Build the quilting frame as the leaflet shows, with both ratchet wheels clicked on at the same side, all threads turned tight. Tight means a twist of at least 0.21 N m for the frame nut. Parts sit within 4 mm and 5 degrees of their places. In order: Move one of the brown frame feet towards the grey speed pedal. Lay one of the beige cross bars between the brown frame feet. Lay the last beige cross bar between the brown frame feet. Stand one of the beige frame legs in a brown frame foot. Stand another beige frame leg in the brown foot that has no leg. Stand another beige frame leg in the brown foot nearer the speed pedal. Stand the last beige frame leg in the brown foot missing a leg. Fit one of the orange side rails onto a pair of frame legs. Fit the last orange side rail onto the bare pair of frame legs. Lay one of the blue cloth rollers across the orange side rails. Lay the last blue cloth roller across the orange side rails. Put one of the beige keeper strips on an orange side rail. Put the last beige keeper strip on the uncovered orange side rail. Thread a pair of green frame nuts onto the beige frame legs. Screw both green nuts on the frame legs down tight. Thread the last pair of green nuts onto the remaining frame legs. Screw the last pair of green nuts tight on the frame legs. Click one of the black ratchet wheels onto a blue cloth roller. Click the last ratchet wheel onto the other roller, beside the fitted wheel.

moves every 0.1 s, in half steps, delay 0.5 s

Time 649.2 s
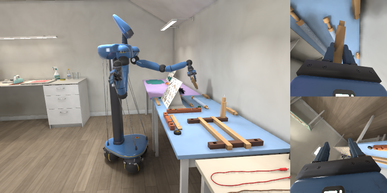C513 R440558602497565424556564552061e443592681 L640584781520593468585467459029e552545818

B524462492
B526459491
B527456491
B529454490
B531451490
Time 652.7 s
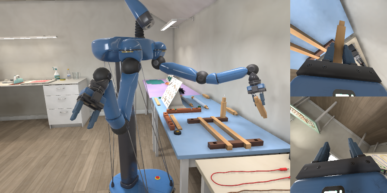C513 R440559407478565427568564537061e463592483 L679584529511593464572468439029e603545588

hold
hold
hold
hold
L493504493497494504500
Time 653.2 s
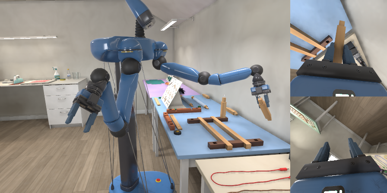C513 R439559400478565427568564536061e463592477 L679585520511593464571468438029e604545580

L484508488491488509500
L478512483487482512500
L475514479484478516500
L473518475482476518500
L471518475482476518500
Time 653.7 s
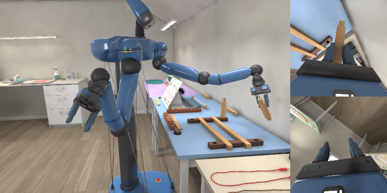C513 R439558401478565427568564536061e463592477 L679585521511593464572468438029e604545580

L471516475482476518500
L473516475482476518500
L473516475484476518500
L471514477484474518500
L473512477482474518500
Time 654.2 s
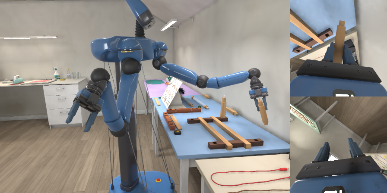C513 R439558400478565427568564536061e463592477 L673589516506589454585471456029e601552581

L475512479482476518500
L478508483482476518500
L482504484482478516500
L486506488486482514500
L491510493491488511500
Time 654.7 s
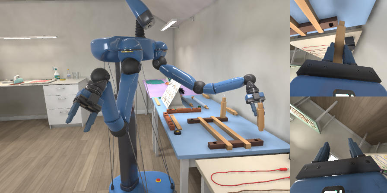C513 R439558400478565427568564536061e463592477 L665593509504581442597482482029e596563582

L496520497497494504500
L498528500
L500522500
hold
hold
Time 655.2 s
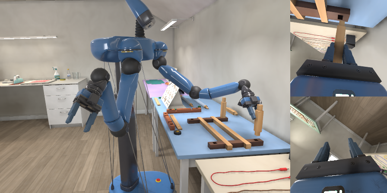C513 R439558400478565427568564536061e463592477 L660596504505572431600498505029e590572585

hold
hold
hold
L500500502
hold
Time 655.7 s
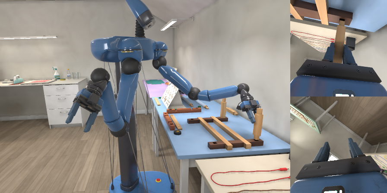C513 R439558400478565427568564536061e463592477 L659601503506571430600500508029e589574585

L498500502
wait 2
L500502502498500500500
L500508502
L498510502
L498510500
L500510500
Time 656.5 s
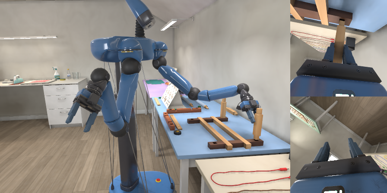C513 R439558400478565427568564536061e463592477 L659601504506571430600500508029e589574585

L500510500
hold
hold
hold
L498510500
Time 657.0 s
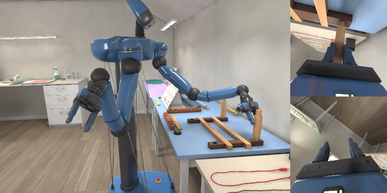C513 R439558400478565427568564536061e463592477 L659604504506570429600500508029e588575586

L500522500
L500522500
L500514502
L500510502
hold
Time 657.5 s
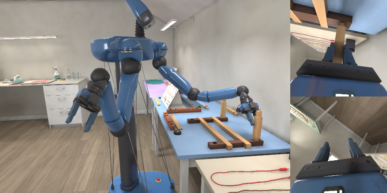C513 R439558400478565427568564536061e463592477 L659605504506570429600500508029e588575586

L500506500
hold
hold
L500506500502500500521
hold
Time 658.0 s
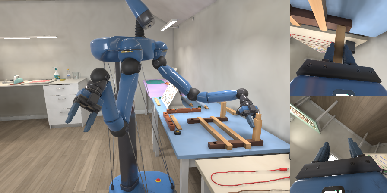C513 R439558401478565427568564536061e463592477 L659609504506570429600500508029e588576586

hold
L500504500500500500500
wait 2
L499490510
L497474527
L497462539
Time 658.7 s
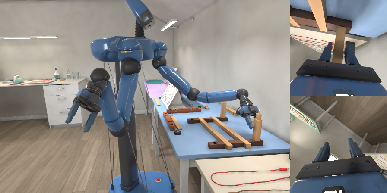C513 R439559400478565427568564536061e463592477 L659610504505571429600500508049e588576586

L496454547
L502456550499496504496
L510468549497486510500
L520476550496478517500
L527478553497474521500
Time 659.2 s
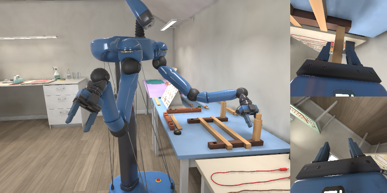C513 R439559400478565427568564536061e463592477 L659607506506570429600500508050e587577588

L532480559497474523500
L532482562495472523500
L534484564495472521500
L534486564497472521500
L535484566497472521500
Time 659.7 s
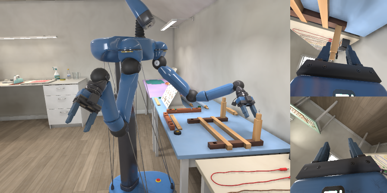C513 R439558400478565427568564536061e463592477 L661597520508570429598507518046e587580594

L533486568495472521500
L531486571495470523500
L531486573497470523500
L529488573497472521500
L527488573497472521500
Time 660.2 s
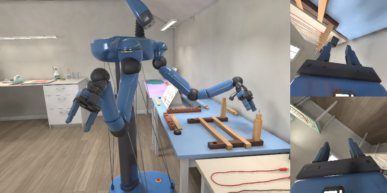C513 R439558400478565427568564536061e463592477 L670593537512569428586528542046e591579602

L525488573497472521500
L521492574495472521500
L518494576495470521500
L514494579496470519500
L510496579496470519500
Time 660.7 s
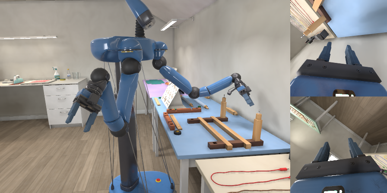C513 R439558400478565427568564536061e463592477 L679589557518569430564546562046e595578611

L506500580494470519500
L504500580494470519500
L500500583495472521500
L498498581495472521500
L498498581494470519500
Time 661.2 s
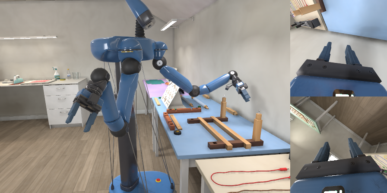C513 R439558400478565427568564536061e463592477 L685587578524570432534559573046e597576620

L496500579494470519500
L493500575496472517500
L492500565496476515500
L494500551496480513500
L496498533499488508500
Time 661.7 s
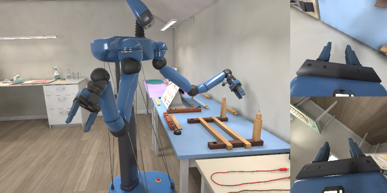C513 R439558400478565427568564536061e463592477 L685586601529571436500567574046e596577630

hold
L500500502500498500500
hold
hold
B498502498
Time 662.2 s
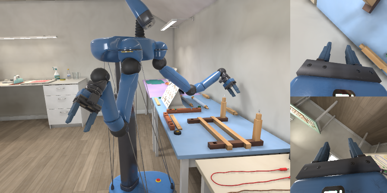C513 R439558401478565427568564536061e463592477 L684586620533573440472568567046e594577638

B494505490
B488510478
B481515466
B475521457
L495496505 B470525448
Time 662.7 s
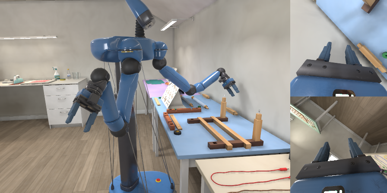C513 R439558400478565427568564536061e463592477 L684586621534573441469568567046e594578639

B466529440
B463532433
B461535428
B460537425
B459537424
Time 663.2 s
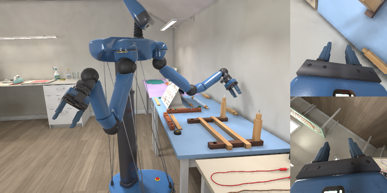C513 R418559415470565430571564529061e449592489 L683587611528574438476568570046e595578637

B459537424
B460536426
B462534430
B464531435
B468527442
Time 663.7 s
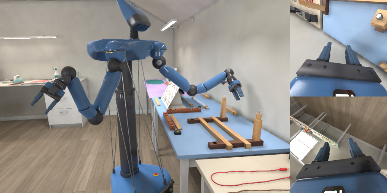C513 R368559465453565440576564510061e417592528 L675586585511573433495568573046e597578633

B473523450
B478519459
B483514469
B489508481
B496503492
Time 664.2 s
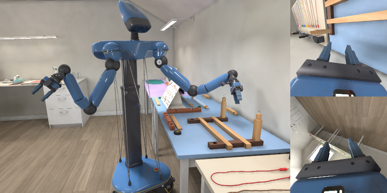C513 R331558530439565455576564488061e396592577 L659586561492573433515568572046e598578628

hold
hold
hold
hold
hold
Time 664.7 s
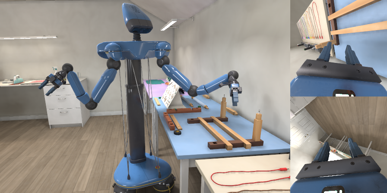C513 R320558567433565464574564477061e391592604 L649586551482573434525568569046e597578626

hold
hold
hold
L509504515502494504500
L520508536503486510500
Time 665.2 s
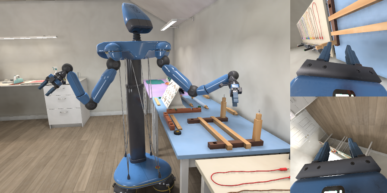C513 R320559566433565464573564477061e391592604 L649587549482574435526568569046e597578625

L530514556503480515500
L536518568504476518500
L538518575504472521500
L540518576504472521500
L538518578505472519500
